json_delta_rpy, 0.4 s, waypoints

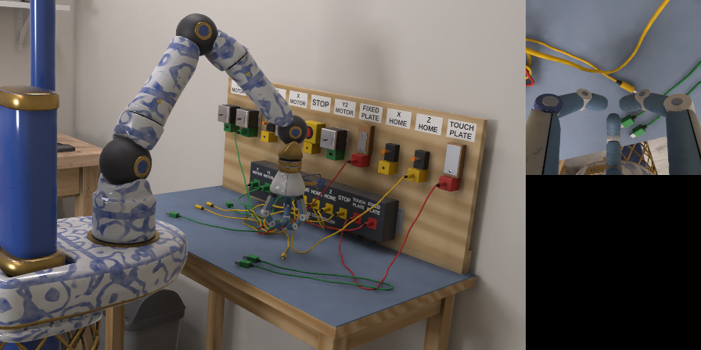R 461 -104 72, 0 0 -100, -77 -64 1, 17, tips 0 -16 133, 14 9 132, -14 9 132. Base. Camera -689 -1252 582, 66 71 -23, 74 -67 7

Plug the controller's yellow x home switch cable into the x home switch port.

{"arm": {"position": {"x": -8.5, "y": 4.3, "z": -16.3}, "rotation": {"roll": 0.0, "pitch": 0.1, "yaw": 1.1}, "thumb": {"thumb_x": 0.0, "thumb_y": 0.1, "thumb_z": 0.0}, "index": {"index_x": -0.1, "index_y": 0.0, "index_z": 0.1}, "middle": {"middle_x": -0.7, "middle_y": -0.6, "middle_z": -0.3}}, "base": {"forward": 0.1, "left": 0.0, "turn_left": 0.0}}
